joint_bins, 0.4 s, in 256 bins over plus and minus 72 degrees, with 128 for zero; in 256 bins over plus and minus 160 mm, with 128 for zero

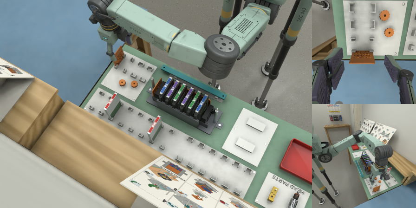R joints 4 113 83 95 67 95 -3, 515 -414 126, 0 1 -100, 99 -14 0, 72. Torso joints 594. Base. Camera 1029 35 1146, -33 -22 -92, -39 92 -9

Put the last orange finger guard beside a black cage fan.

133 126 132 126 130 126 126 153 128 128 128 128
